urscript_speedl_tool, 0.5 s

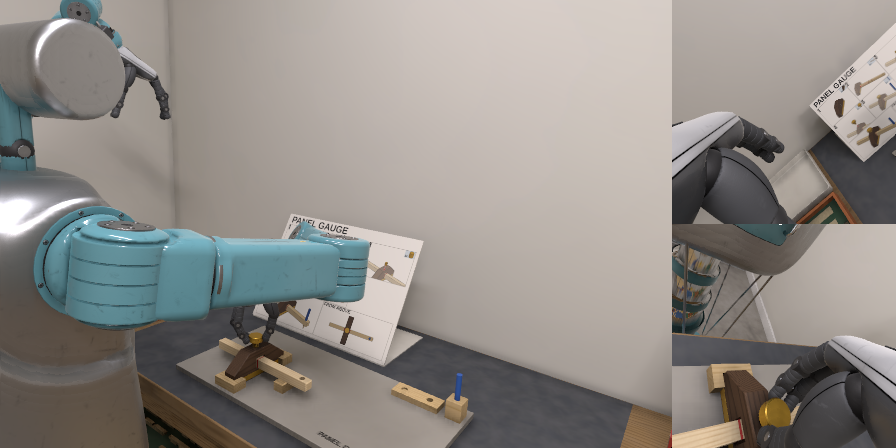R -147 455 916, 1 100 -1, -100 1 -8, 22, tips 15 28 124, 24 66 125, 6 65 125. L -424 19 1078, 0 100 0, -61 0 -79, 96, tips 15 12 123, 21 -106 124, 4 -106 125. Base. Camera 553, 1 23 97, 100 -4 0

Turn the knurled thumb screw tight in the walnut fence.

speedl(in_tool([-0.001, 0.000, 0.001, -0.01, 0.00, 1.65]), a=5) # right
rq_move(236) # right
set_thumb([0.000, 0.002, -0.001]) # right
set_index([0.000, 0.000, 0.000]) # right
set_middle([0.000, -0.003, -0.001]) # right
speedl(in_tool([0.000, 0.000, 0.000, 0.00, 0.00, 0.00]), a=5) # left
rq_move(0) # left
set_thumb([0.000, 0.000, 0.000]) # left
set_index([0.000, 0.000, 0.000]) # left
set_middle([0.000, 0.000, 0.000]) # left
set_base([0.000, 0.000, 0.000])
